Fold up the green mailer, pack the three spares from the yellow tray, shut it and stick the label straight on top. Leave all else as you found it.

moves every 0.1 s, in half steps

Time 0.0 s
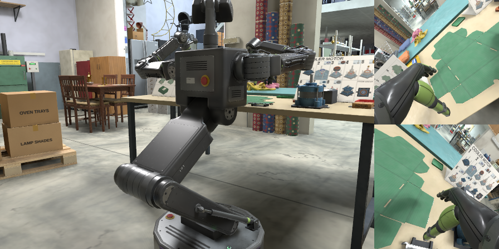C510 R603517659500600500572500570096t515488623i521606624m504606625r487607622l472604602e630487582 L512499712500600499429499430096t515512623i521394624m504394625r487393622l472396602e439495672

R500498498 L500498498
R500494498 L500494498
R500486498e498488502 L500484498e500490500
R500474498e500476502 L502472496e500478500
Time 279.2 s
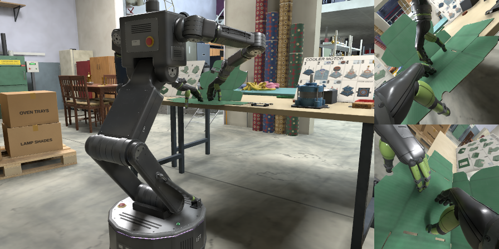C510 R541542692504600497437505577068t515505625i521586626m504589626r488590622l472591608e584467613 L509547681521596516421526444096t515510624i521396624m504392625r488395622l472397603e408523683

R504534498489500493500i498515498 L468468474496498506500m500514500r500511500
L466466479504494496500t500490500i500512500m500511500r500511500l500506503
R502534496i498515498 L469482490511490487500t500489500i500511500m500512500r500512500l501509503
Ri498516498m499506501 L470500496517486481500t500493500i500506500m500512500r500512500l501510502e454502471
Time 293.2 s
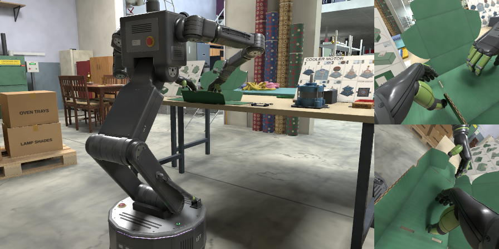C510 R542542694504600498430505571071t515505625i522590625m503589625r488590622l472591608e583468613 L506536727536590476426512433065t515493624i521413625m504413625r488413622l472410609e395496710

Rm500502503 L436474533496492520500
L421468542494490525500
L423470542494490527500
Ri499500500 L451476540494486525500
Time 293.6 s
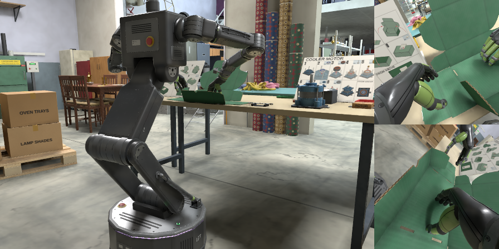C510 R542542694504600498430505572070t515505625i522590626m503589625r488590622l472591608e583468613 L489529736521594475431496428065t515493624i521413625m504413625r488413622l472410609e387487713

L485484537496480522500
L521492535500476522500
L547500533502472522500
Rm501503503 L558502530502470522500
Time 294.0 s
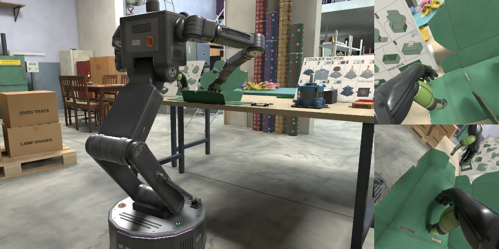C510 R541542694504600498430505571070t515505625i522589626m503589625r488590622l472591608e583468613 L493528743511597476448485416065t515493624i521413625m504413625r488413622l472410609e398486717

L558502530502470520500
L557502532502470520500e599490514
L554506528502472520500e597486509
Rm501503503 L551514510503480514500
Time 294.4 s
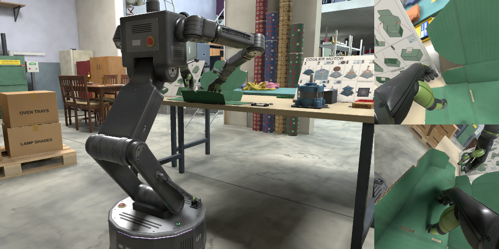C510 R542542694504600498430505571070t515505625i522590626m504589625r488590622l472591608e583468613 L505530749501598478470479407065t515493624i521413625m504413625r488413622l472410609e419484720

L545526490503488508500
Ri498500500 L540536477
L534538471500502498500
L506524477499514490500
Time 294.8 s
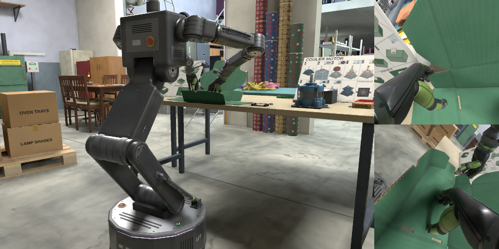C510 R542542694504600498430504571070t515505625i521590626m504589625r488590622l472591608e583468613 L513537744501598478471479407065t515493624i521413625m504413625r488413622l472410609e430487718

Rm501503503 L479504486499524484500
L463494487498530480500
Rm501503503 L465492483498530480500
Ri499499500m501503503 L468490478498530480500
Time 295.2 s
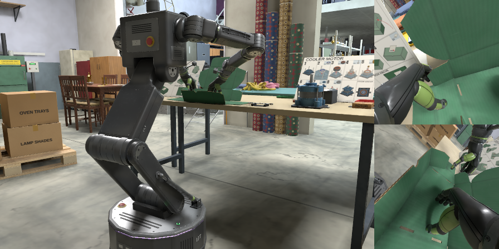C510 R542542694504600498430505572070t515505625i521590626m504589625r488590622l472591608e583468613 L506536741510597477449485415065t515493624i521412625m504413625r488413622l472410609e415490718

Rm501504502 L472488476498530480500i500501500
L478486472498526480500e437494495
L483486467501520482500
L493490460503512484500i500502501
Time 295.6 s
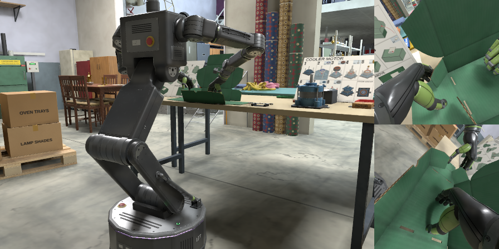C510 R542542694504600498430505572070t515505625i521590625m504589625r488590622l472591608e583468613 L502533734519595475433494426066t515493624i521412625m504413625r488413622l472410609e402489716

Ri500499500 L505492458503502488500i501503501
L513496457503498490500
Ri500498500 L519500456503498490500i501503500
L525504458503496490500
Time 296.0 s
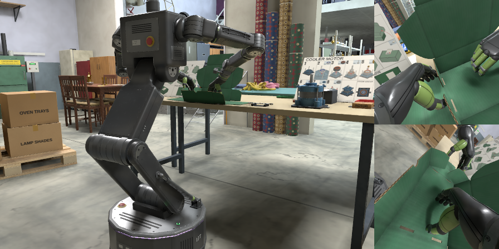C510 R542542694504600498430505572071t515505625i521590625m504589625r488590622l472591608e583468613 L505533725527594478434501425065t515493624i521413626m504413625r488413622l472410609e399493714

L529506462503496490500
L534510469503498492500
L538512477503498492500
L541516483506496494500
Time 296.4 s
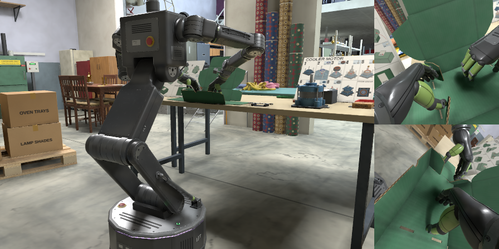C510 R542542694504600498430505572071t515505625i521590625m504589625r488590622l472591608e583468613 L513535719534592481436508423064t515493624i521415626m504413625r488413622l472410609e403499710

L541518487506496496500i500500499
Ri500497500 L542520493506498496500i500499499
L540520499506498496500
Rm500504503 L524514502i500498500
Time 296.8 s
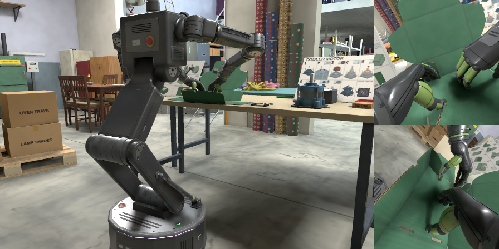C510 R542542694504600498430505572071t515505625i521590625m504589625r488590622l472591608e583468613 L521538718537592486438513422064t515493624i521415625m504413625r488413622l472410609e411504707

Ri500497501 Li500498500
hold
hold
Ri500496501 Li500498501
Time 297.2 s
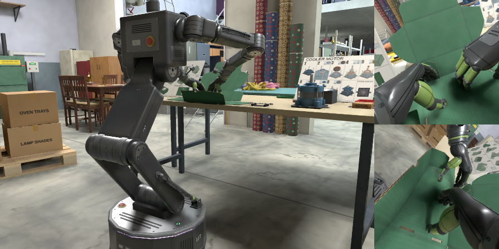C510 R542542694504600498430505572071t515505625i521590625m504589625r488590622l472591608e583468613 L522539718537592486438513422064t515493624i521414625m504413625r488413622l472410609e412505707

L498498502
Ri500496500 L488492501498500502500e489488511
L476486500496502502500
L470484502496502502500
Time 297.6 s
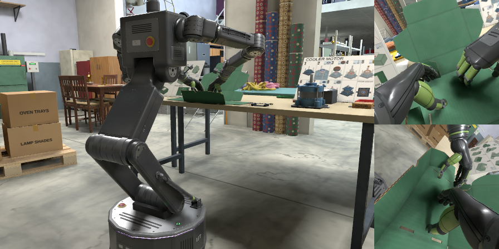C510 R542542694504600498430504572070t515505625i521589625m504589625r488590622l472591608e583468613 L518537718536592484438511423065t515493624i521412626m504413625r488413622l472410609e409503709

L468484504496502504500i500501500
L469486508494502504500
L471486510494504504500
L473482512496502504500
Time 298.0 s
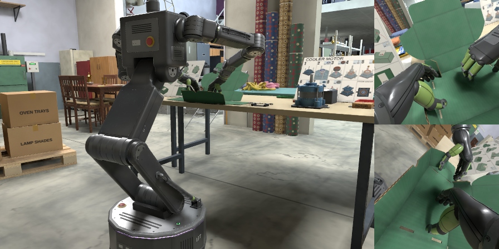C510 R542542694504600498430505572070t515505625i521589625m504589625r488590622l472591608e583468613 L511534720533592481436507424065t515493624i521413626m504413625r488413622l472410609e403499711

L477474514496502504500
L481464514
L481456514
Rm500505503 L473452518
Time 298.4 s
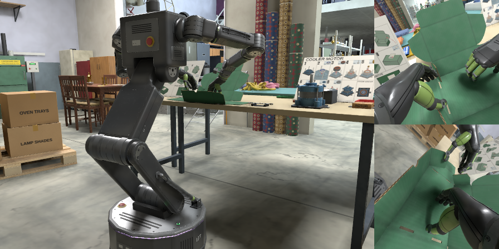C510 R542542694504600498430505572070t515505625i521589625m504589625r488590622l472591608e583468613 L507527722532593479435505424065t515493624i521413626m504413625r488413622l472410609e399494713

L468454523
L477470516
hold
hold
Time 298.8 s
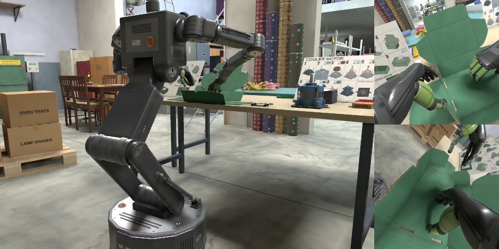C510 R542542694504600498430505572070t515505625i521589625m504589625r488590622l472591608e583468613 L502520725532593479435505424065t515493624i521413626m504413625r488413622l472410609e395489714

Rm500506503
hold
L498502502500502502500t500495500i500503500m500505500r500505500l500504500
L485508515507518510500
Ri501497500m500506502 L472514526512536519500i500503500l500504500
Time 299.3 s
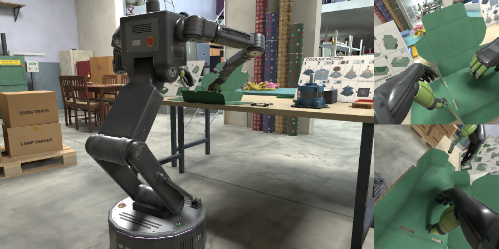C510 R542542694504600498430505572070t515505625i521589625m504589625r488590622l472591608e583468613 L500521727528594479431504428058t515490624i521415626m504417625r488417622l473414609e394488715

L464516531514542523500t500498500i500500499m500501500l500501500
L462516531514542523500t500490499i500504499m500503499
Ri501498501 L464518531514544523500t500497500i500501500m500501500
Rm499506503 L464518531516544523500t500502500i500501500m500499500
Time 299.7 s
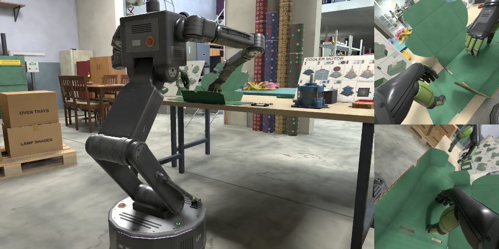C510 R542542694504600498430505572070t515505625i521589625m504589625r488590622l472591608e583468613 L491525733505599484411497454049t515483624i521418625m504420625r488418622l473415609e392482718

L464518529516544523500
L466516527514544519500m500499500
Rm499506502 L474512522509544507500
L479506520504542496500t500501500
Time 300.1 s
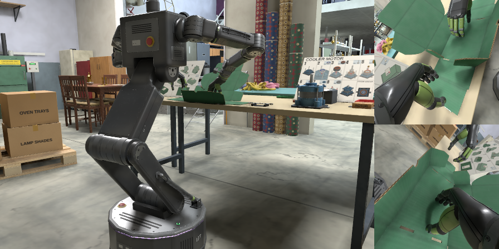C510 R542542694504600498430505572070t515505625i521589626m504589625r488590622l472591608e583468613 L483529739489599494402488485054t515488624i521418625m504418625r488418622l473415609e393479719

L485502517501542484500
L489500515498544480500
L491498515496544478500
L495498514494544476500
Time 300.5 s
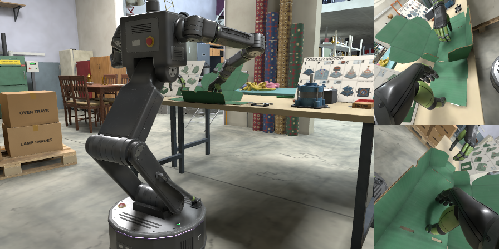C510 R542542694504600498430505572070t515505625i521589626m504590625r488590622l472591608e583468613 L481529742501600495402502517055t515488624i521418625m504418625r488418622l473415609e391480717

L495500514494544474500e516512501
L495500514494542474500
L495502514494540476500
Ri501498500 L499510510494536478500
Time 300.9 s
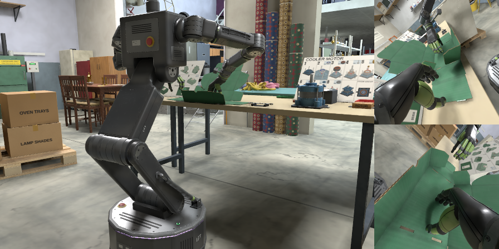C510 R542542694504600498430505572070t515505625i521589626m504590625r488590622l472591608e583468613 L480529745518597487414522546055t515488624i521418625m504418625r488418622l473415609e396484718

L499524508497528482500
L500534506497518488500
L502540502500510496500
L502540502
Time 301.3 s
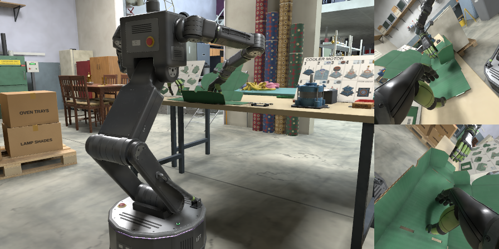C510 R542542694504600498430505572070t515505625i521589625m504589625r488590622l472591608e583468613 L480536746525595481425532558055t515488624i521418625m504418625r488418622l473415609e404487718

L502536500
L502528500
L502516500
Ri501497500
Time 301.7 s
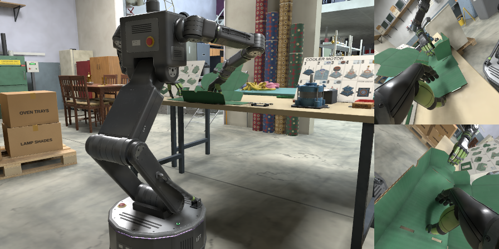C510 R542542694504600498430505572071t515505625i521590625m504590625r488590622l472591608e583468613 L480541746525595482425531558054t516487624i521418625m504418625r488418622l473415609e406489717

hold
hold
L506506496
L509504491t499503501
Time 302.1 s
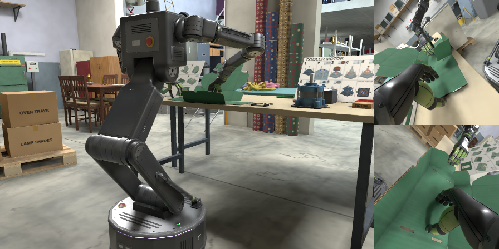C510 R542542694504600498430505572070t515505625i521589625m504590625r488590622l472591608e583468613 L481541746524595482425530558055t516488624i521418625m504418625r488418622l473415609e406489717

L511504489
L513504487
L513506487t499498500
L513506487
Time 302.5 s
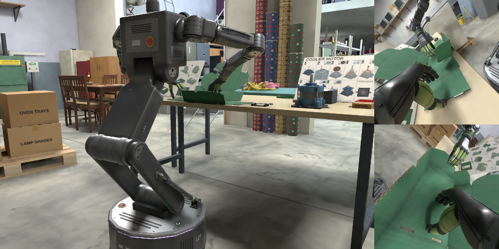C510 R542542694504600498430505572070t515505625i521589625m504590625r488590622l472591608e583468613 L483540744524595482425530558060t514493625i521418625m504418625r488418622l473415609e405490717

L515508487t500495500
Ri501498501 L515506487t501495500
L511508489t501493500
Lt501490500
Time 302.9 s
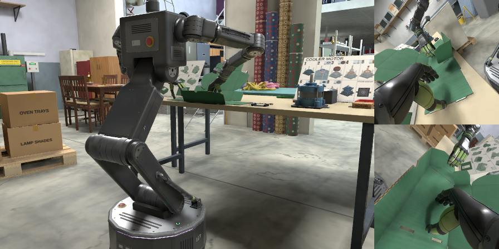C510 R542542694504600498430505572070t515505625i521589626m504589625r488590622l472591608e583468613 L484540742524596483424530558062t514495624i521418625m504418625r488418622l473415609e405490717

Lt502488500
Lt502487500
Lt502485500
L506502494t502484500
L504498496t503483499
R503534486489498493500i501499500 L506490496496500496500t503483499
L508480493496500494500t503482499e496492504
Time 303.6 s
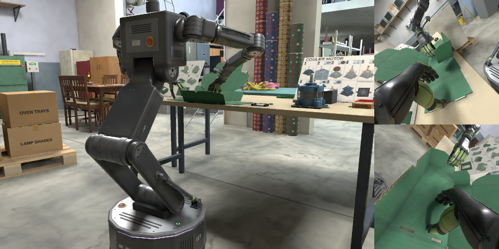C510 R542542694504600498430505572069t515505625i521588626m504589625r488590622l472591608e583468613 L484540743524595482424530558060t514493624i521418625m504418625r488418622l473415609e405490717

L507472491496500494500t503482499
L511468489494502494500t504481499
Rm500508503 L515464485494502494500t504480498
Ri501500501 L517462483494502494500
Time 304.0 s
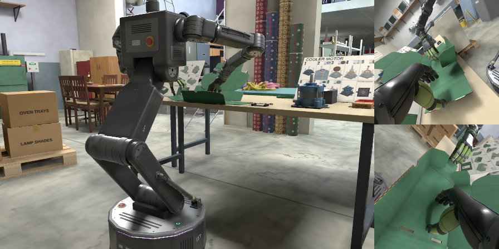C510 R542542694505600498430505571069t515505625i521588625m504589625r488590622l472591608e583468613 L485533742527594480425534557060t514493624i521418625m504418625r488418622l473415609e404488718

L522462478493500492500t505478498
Ri500501500m499508502 L524464476493500492500t505478498
R503534484m499509502 L522470478494502494500t505478498
L513480485t505479498
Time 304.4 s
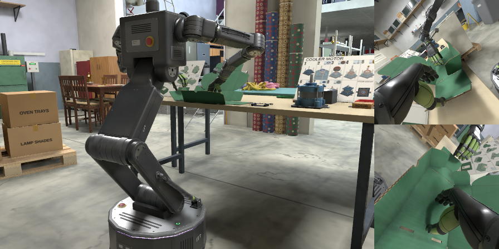C510 R542542694505600498430505571070t515505625i521589625m504589625r488590622l472591608e583468613 L487525740530593478427537557052t514485624i521418625m504418625r488418622l473415609e403486718

Rm500508502 L492498505498500500500t505484498
L472514524502498504500t504492499
L463530535504498506500t498511501
L466546533505500508500t497516502
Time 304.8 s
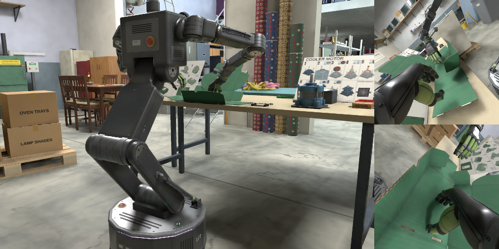C510 R542542693505600498430505572071t515505625i521590625m504591625r488590622l472591608e583468613 L484526743529593479426536557038t519471622i521418625m504418625r488418622l473415609e402486718

Rm500506502 L481560519504500506500t497515501
L496562506502500504500e514512497
Rm500506502 L500542500t499503500
L500514502502500502500
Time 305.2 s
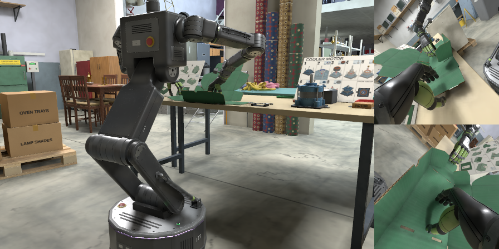C510 R542542694505600498430505571071t515505625i521590625m504590625r488590622l472591608e583468613 L480539746525595481425532558054t515488624i521418625m504418625r488418622l473415609e405488718

hold
Ri500499500 L502498500
L504498498
L517498485498500498500
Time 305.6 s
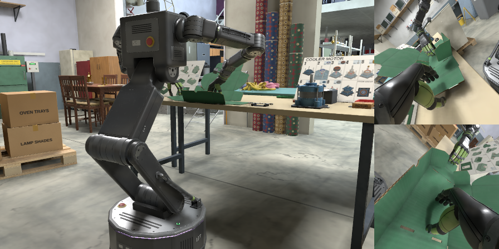C510 R542542694505600498430505571071t515505625i521590625m504590625r488590622l472591608e583468613 L480540746525595482424531558055t515488624i521418625m504418625r488418622l473415609e405488718

L530500472
Ri500499501m500506503 L535500465498500498500
L535498465498500498500
L536496467498500496500
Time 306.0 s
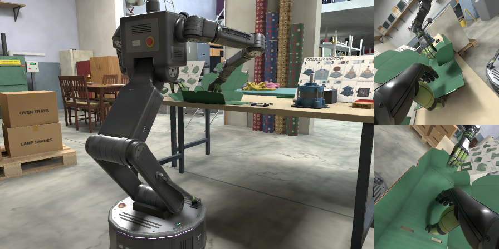C510 R542542694505600498430505571070t515505625i521589626m504589625r488590622l472591608e583468613 L487539739526594480425533557057t515490624i521418625m504418625r488418622l473415609e405490716

Rm500506502 L534490469498500496500
L528472474493500492500
L524454478491502489500t500498501
L521446480491502489500
